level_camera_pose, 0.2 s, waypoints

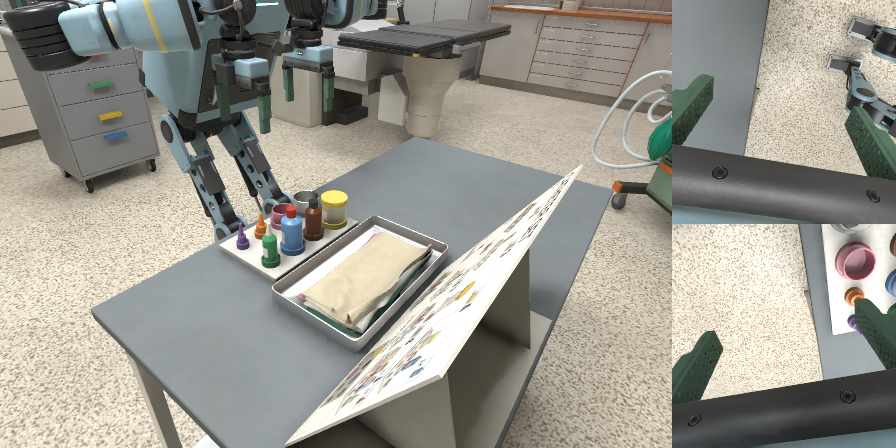R -179 262 790, -1 100 -2, 78 -1 -62, 110. L -59 260 939, 0 100 0, -78 1 63, 110. Base. Camera 472, 1 54 84, 100 -3 0
R455566448499600498578499438110 L485565485500600500422501563110 B500500500

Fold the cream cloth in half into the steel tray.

R456566447499600498578500438110 L486565484500600500422500563110 B496502500
